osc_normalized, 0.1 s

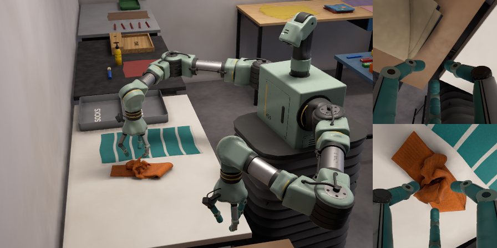R 551 -254 89, 0 0 -100, -100 -2 0, 60, tips 0 -38 146, 33 19 146, -33 19 147. L 400 287 132, 0 0 -100, 78 -62 0, 38, tips 0 27 147, 23 -14 146, -24 -13 146. Base. Camera 823 1191 977, -28 -84 -47, -95 32 -2

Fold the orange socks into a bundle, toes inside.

[0.023, -0.022, -0.003, 0.009, -0.008, 0.143, 0.15, 0.000, 0.000, 0.000, 0.000, 0.000, 0.000, 0.000, 0.000, 0.000, 0.000, 0.000, 0.000, 0.000, 0.000, 0.000, 0.46, 0.000, 0.000, 0.000, 0.000, 0.000, 0.000, 0.000, 0.000, 0.000, 0.000, 0.000, 0.000]
